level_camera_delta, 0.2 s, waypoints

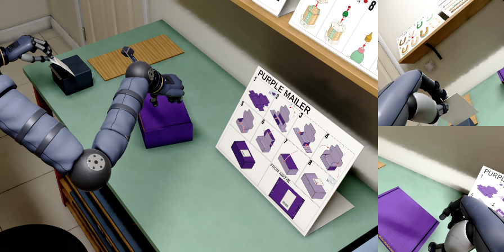R -77 978 1216, -14 95 28, 84 -4 53, 31, tips 15 16 125, 15 78 126, 7 44 74, -10 41 66, -21 39 59. L -475 991 1461, 64 65 40, -56 76 -34, 0, tips 15 -41 124, 23 -52 125, 7 -52 125, -10 -42 56, -22 -42 51. Base. Camera 1182, 0 67 75, 100 1 0

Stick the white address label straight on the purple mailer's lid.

R507507496497483495483t501509499i501490498m500500499r500500499l500500499 L546495483500505501500t500493498i499504498m499505497r500500500l501501501
